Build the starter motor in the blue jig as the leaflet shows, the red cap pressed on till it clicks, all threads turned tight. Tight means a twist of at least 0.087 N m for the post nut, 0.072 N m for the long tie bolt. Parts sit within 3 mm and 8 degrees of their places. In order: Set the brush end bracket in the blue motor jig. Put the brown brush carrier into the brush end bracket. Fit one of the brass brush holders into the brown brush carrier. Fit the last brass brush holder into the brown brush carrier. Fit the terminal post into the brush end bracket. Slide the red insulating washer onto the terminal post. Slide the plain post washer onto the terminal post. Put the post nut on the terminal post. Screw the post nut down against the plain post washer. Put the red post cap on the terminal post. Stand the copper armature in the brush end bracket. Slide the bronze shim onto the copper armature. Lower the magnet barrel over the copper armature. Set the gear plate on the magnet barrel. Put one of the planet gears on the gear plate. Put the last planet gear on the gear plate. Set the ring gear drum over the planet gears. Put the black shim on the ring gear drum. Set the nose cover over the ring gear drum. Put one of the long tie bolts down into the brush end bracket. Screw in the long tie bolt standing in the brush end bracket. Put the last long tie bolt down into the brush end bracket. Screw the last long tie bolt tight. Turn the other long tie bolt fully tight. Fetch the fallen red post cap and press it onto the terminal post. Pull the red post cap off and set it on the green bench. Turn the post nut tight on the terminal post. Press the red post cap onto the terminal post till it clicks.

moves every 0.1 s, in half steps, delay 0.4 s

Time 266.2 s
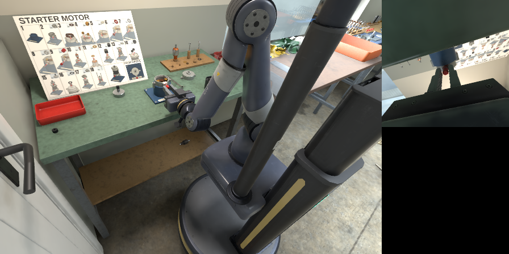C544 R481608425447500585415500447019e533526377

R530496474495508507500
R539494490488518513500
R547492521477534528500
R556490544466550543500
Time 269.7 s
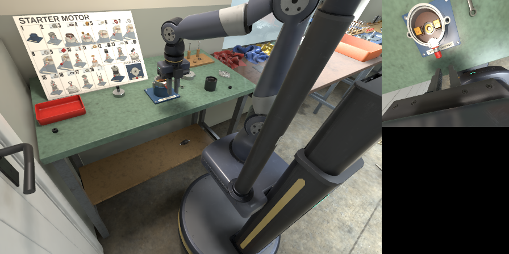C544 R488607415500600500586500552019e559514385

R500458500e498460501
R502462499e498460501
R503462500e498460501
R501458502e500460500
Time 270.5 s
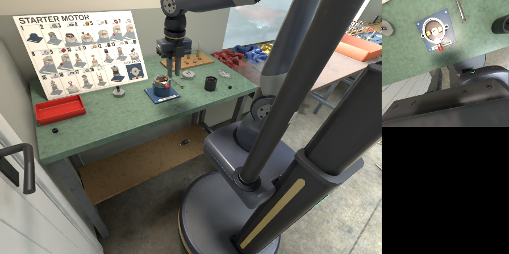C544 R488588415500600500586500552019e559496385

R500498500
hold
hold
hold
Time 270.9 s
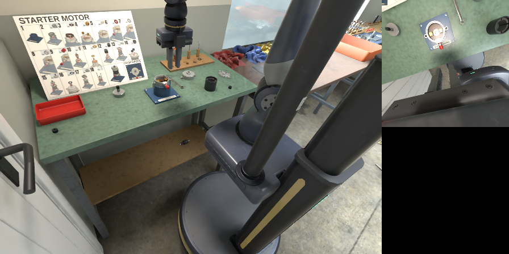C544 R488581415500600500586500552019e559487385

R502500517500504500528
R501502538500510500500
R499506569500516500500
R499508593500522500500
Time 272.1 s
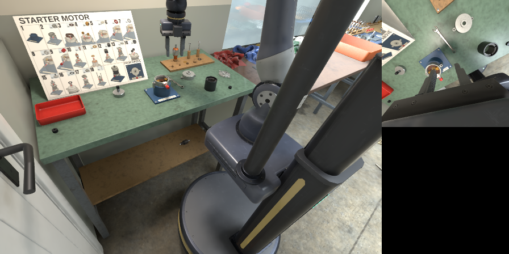C544 R486585451500600499596500527047e547491400

R498510620503514500500
R498512618502512499500
R497512610500510500500
R499512606501508502500
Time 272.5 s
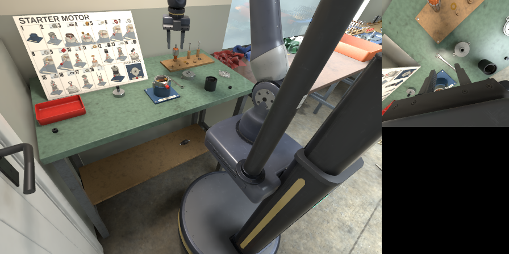C544 R485587477500600498599500515047e539499416

R499512588501506502500
R499514567503506500500
R500512540
R500510518
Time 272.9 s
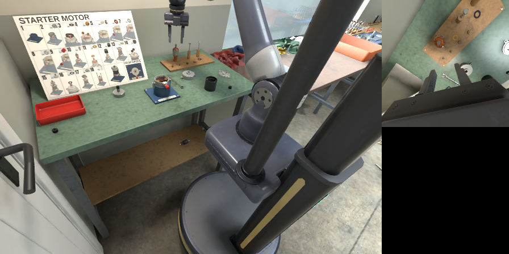C544 R484590503500600498600500506047e533513433

R500504506
hold
R502498499
hold
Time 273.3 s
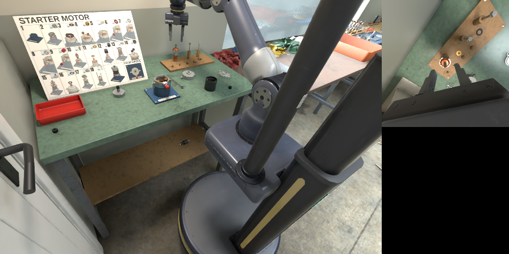C544 R484593515500600499600500503047e530526444

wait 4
R502498496
hold
hold
hold
R502504499
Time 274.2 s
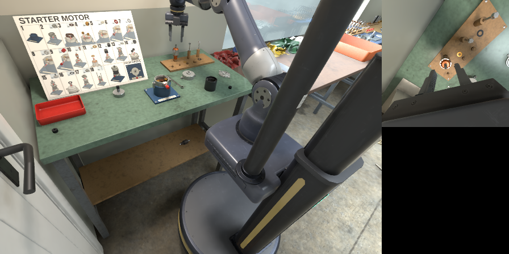C544 R484594516500600500600500503047e529527445

R503514497
R503526497
R503534500498500501500
R503540500
R502540499
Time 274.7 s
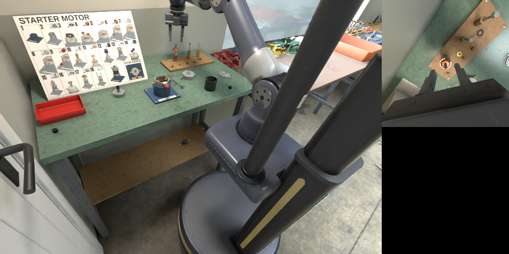C544 R484594515500600500600500503047e529527445

R502536499
R502532499
R502520499
R502508499
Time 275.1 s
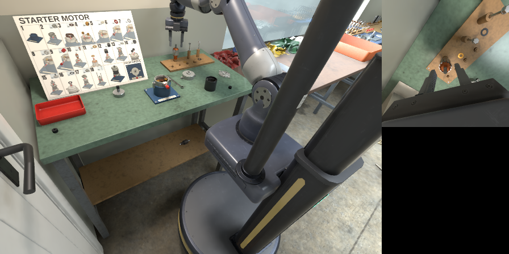C544 R484602515499600499600501503047e529529446

hold
R502500499
R502500499500500500481
hold
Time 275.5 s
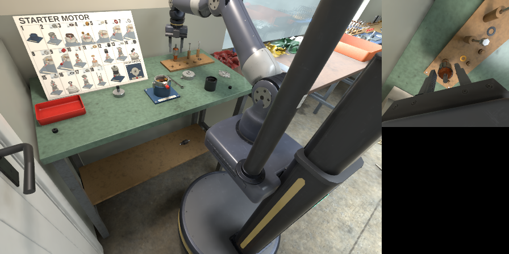C544 R484609515499600499600501503047e529530447

hold
hold
hold
hold
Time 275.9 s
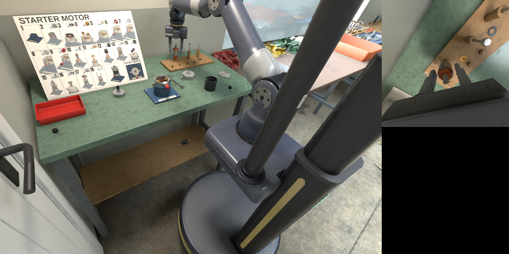C544 R484609515500600499600501503046e529530447

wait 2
R502490499
R502480499
R502464499
R502454496
R500450482500498500500
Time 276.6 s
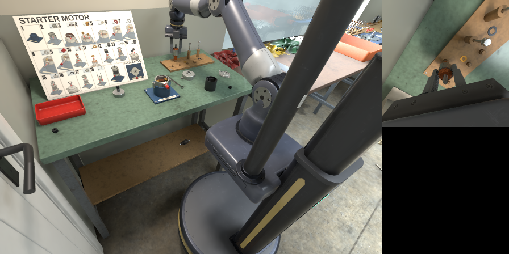C544 R484609515500600499600500503034e529530447

R499454462500496500500
R494464431500490500500
R489474404500486500500
R489478386500482500500
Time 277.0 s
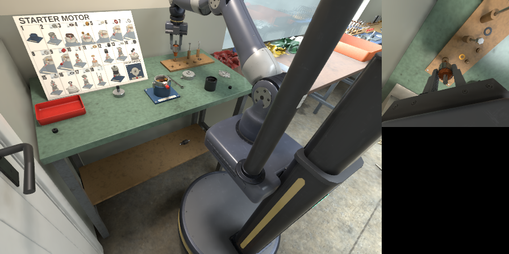C544 R484603515500600499600500503034e529529446

R488480379500480500500
R488480379500480500500
R487480374500478500500
R488480376498476501500
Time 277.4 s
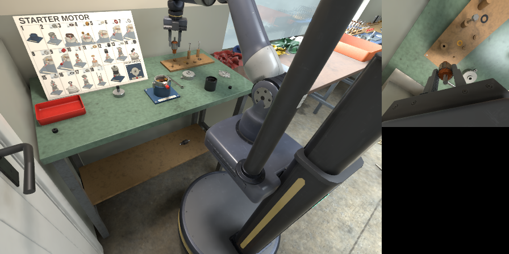C544 R482596501500600499600500509034e531516435

R488480379497476500500
R488480376499474498500
R488482379500472500500
R489488389498474501500
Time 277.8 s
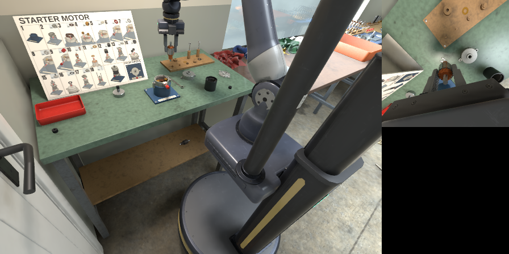C544 R479592474500600500597500525034e534502418

R491494410498478501500
R494500444499486498500
R498504473499494498500
R499504490498498501500
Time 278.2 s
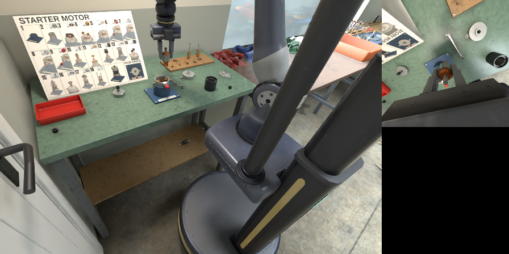C544 R476589448500600500590500544034e539495403

hold
hold
hold
hold
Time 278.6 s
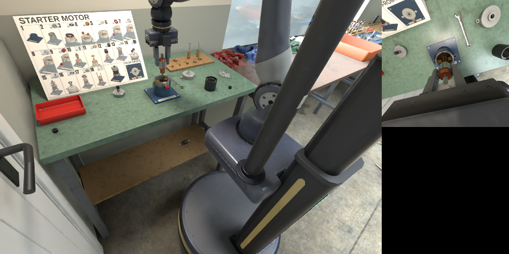C544 R475589434501600499585500553034e541493397

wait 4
R501502504
R500508506
R501518504500502500500
R501524502
R501522502
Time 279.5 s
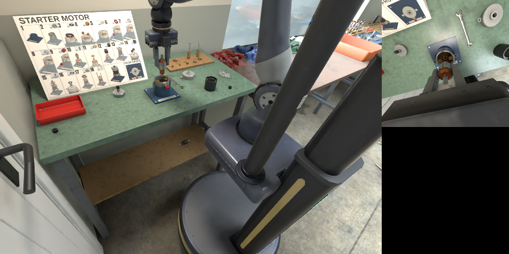C544 R475589434500600499584501554034e541493397

R501514502
R503506500
hold
hold
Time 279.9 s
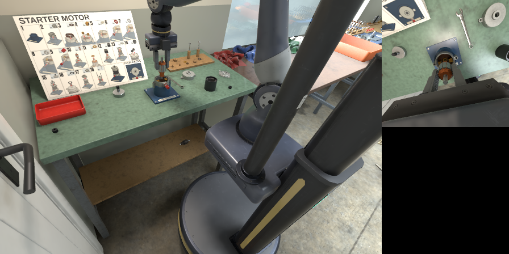C544 R474594435500600499585500553034e539494399

hold
hold
hold
hold
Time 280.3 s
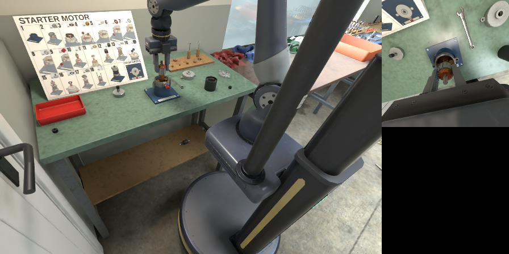C544 R474596435500600499585500553034e538494399

hold
R502498499
R502500499503500500500
R502504499
R502506499
R503512500
R503514500
R503512500
R503506500
hold
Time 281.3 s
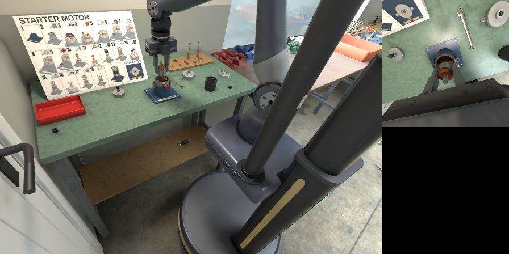C544 R474597435500600500585500553034e537494399

hold
R503502500500500500510
R503502500500500500508
hold
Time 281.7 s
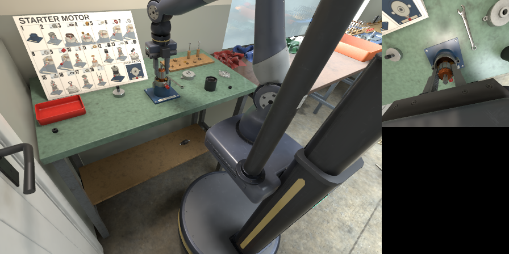C544 R474600435500600500585500553034e536495400

R502498499
hold
hold
hold
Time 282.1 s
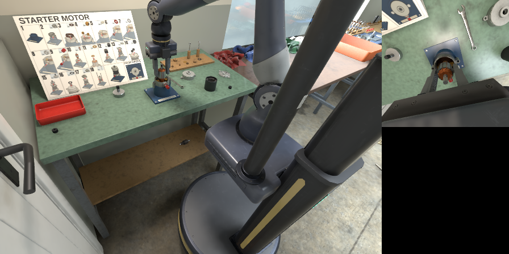C544 R474600435500600500585500553042e536495400

hold
hold
hold
hold
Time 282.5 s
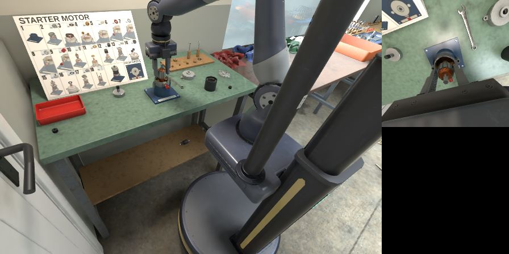C544 R474600435500600500585500553042e536495400

hold
R501490502
R501480502
R503462500
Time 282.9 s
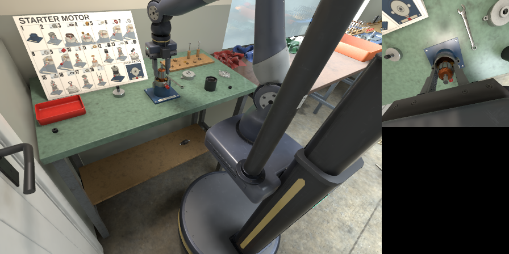C544 R474600435500600500585500553042e536495400

R503448500
R503436500
R504432502
R507446515500502500500
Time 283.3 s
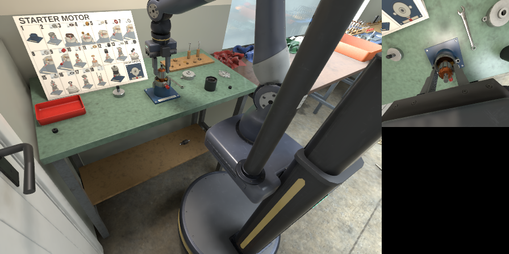C544 R474598435500600500585500553042e537495400

R512466535500504500500
R519494562500508500500
R528520584500510500487
R532536599500510500500
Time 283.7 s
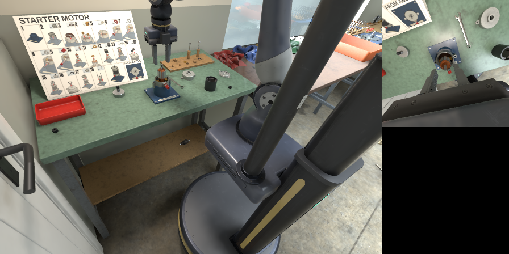C544 R474585435500600500585500553042e542492397

R532540602500510500500
R532542605500510500500
R533540603500508500500
R533540603501508502500
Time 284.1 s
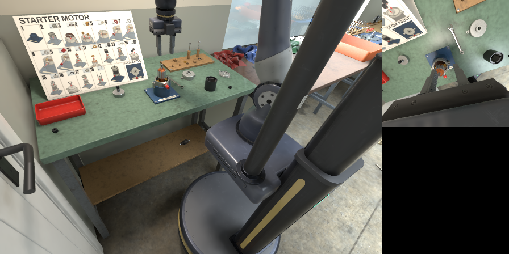C544 R478583448500600500588500548040e542493401

R532540602503506500500
R533540600502506499500
R533540603
R532540602501504502500
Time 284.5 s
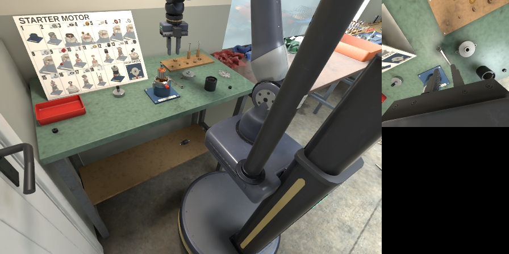C544 R485592470500600499591500542029e538499415

R532540599
R528538584
R522536568
R515528542
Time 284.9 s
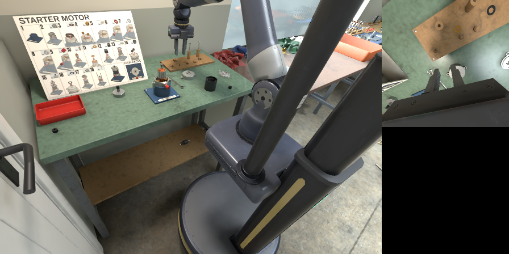C544 R491601493500600499592500538029e536509430

R508516519
R502506506
hold
hold
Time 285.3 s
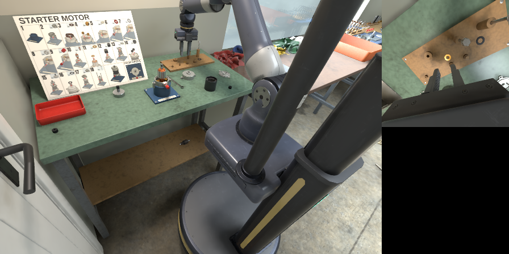C544 R497610512500600499593501537029e536521443

R502498499500502500500
hold
hold
hold
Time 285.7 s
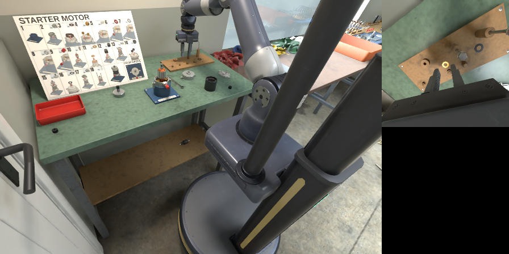C544 R498613515500600500593501537029e536523445

hold
hold
R500498497
hold
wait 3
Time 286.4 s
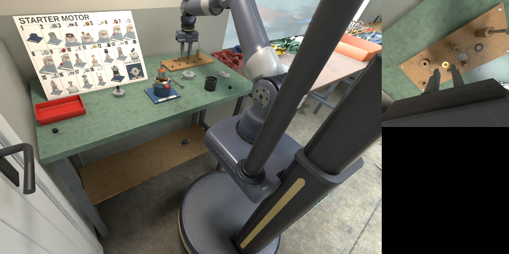C544 R498613515500600500593501536029e536523445

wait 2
R502506499
R502512499
R504522499
R504528499
R503528500
R502524499
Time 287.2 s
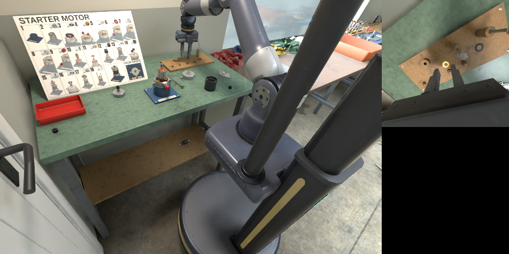C544 R498613515500600500593501536029e536523445

R502516499
R502508499
hold
R502500499500500500484
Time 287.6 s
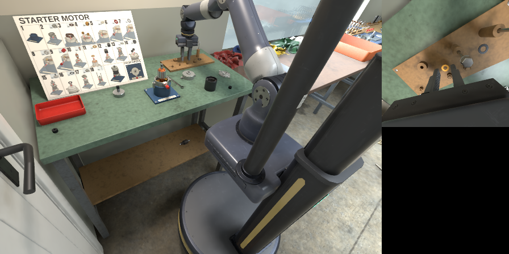C544 R498619515500600500593501536029e535525447

hold
hold
hold
hold
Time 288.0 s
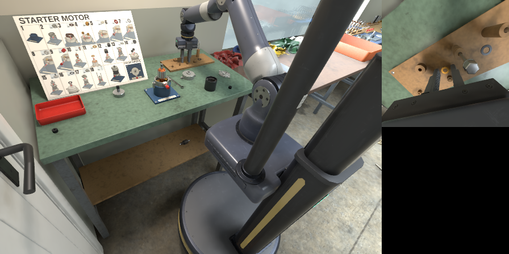C544 R498621515500600500593500536029e535526447

hold
R502494499
R500484494
R496468483500498500500
R491454465500496500500
R485446442500492500500
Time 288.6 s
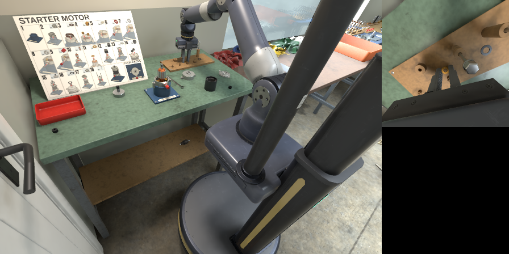C544 R498621515500600500593500536019e535526447

R478442419500490500500
R472440403500490500500
R471442401500488500500
R471440399499486498500
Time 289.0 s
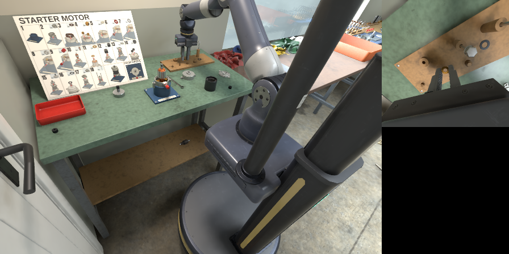C544 R497615511500600500593500538019e535522444

R472440397497486500500
R472442400498486501500
R472442400500484500500
R471444399499482498500
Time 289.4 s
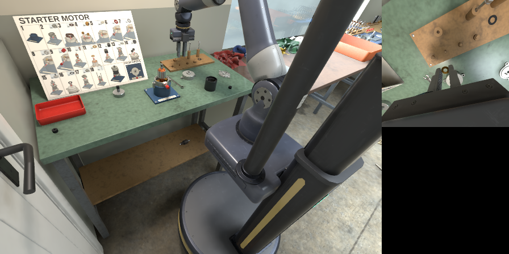C544 R491603492500600500589500545019e536508429

R471448396497482500500
R470462394498480501500
R470476394498478501500
R473492404500480500500
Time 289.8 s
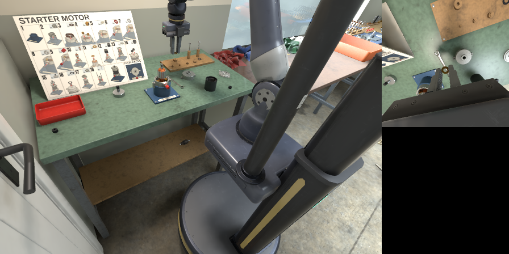C544 R485591470500600500584500555019e539498414

R479504423500484500500
R487510451498488501500
R493510477
R499506493
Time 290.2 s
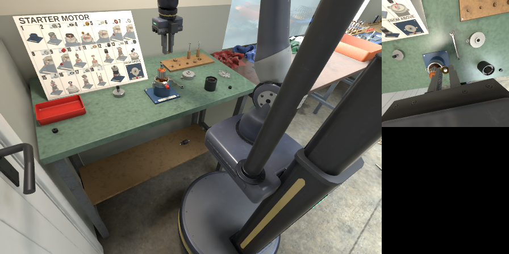C544 R478582447500600500574500567019e542493401

hold
hold
hold
hold
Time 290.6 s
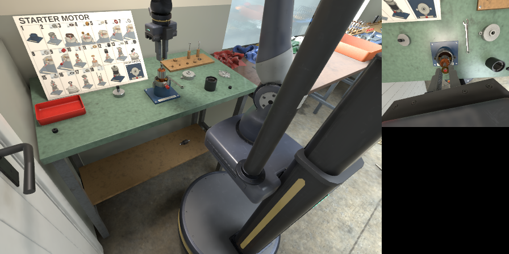C544 R474584435500600500568500573019e542492397

hold
hold
R501500502
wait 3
R503504500
R503512500
R501516502
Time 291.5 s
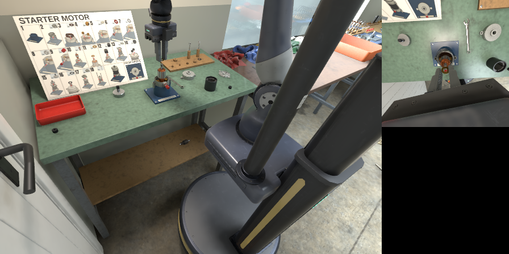C544 R474584435500600500568500573019e542492397

R501514502
hold
hold
R502500499
hold
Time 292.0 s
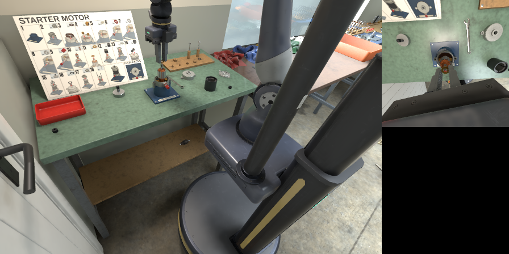C544 R474586435500600500568500573019e541492397

hold
R503498500
hold
hold
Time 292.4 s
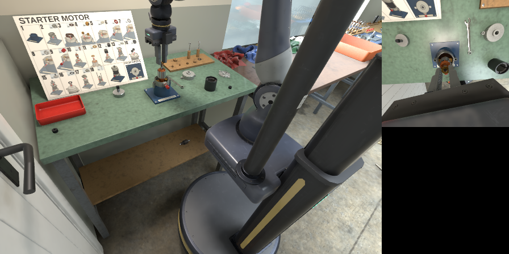C544 R474588435500600500568500573019e541493397

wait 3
R502500499499500498500
R502502499
R502504499
R503504500
R503502500
R503502500
hold
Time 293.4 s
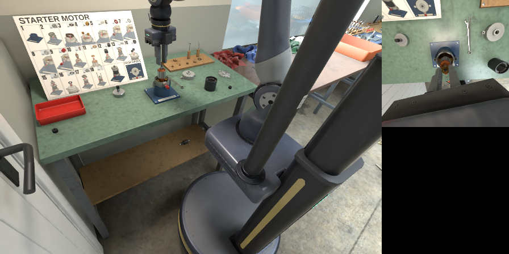C544 R474588435501600499568500573019e540493398

hold
hold
R503506500
R503512500
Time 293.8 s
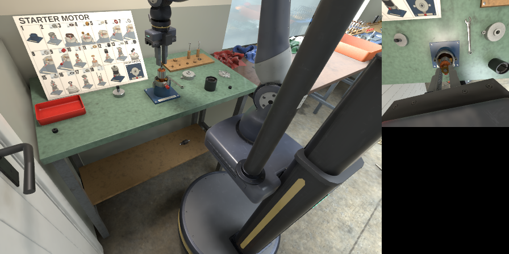C544 R474589435501600499568500573019e540493398

R500518500
R500520500
R503514500
R503508500
hold
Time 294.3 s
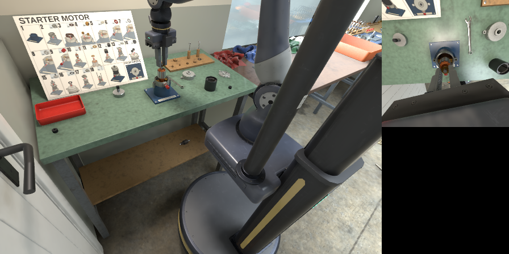C544 R474590435501600499568500573019e540493398

hold
hold
R501498502500500500510
R501498502500500500505
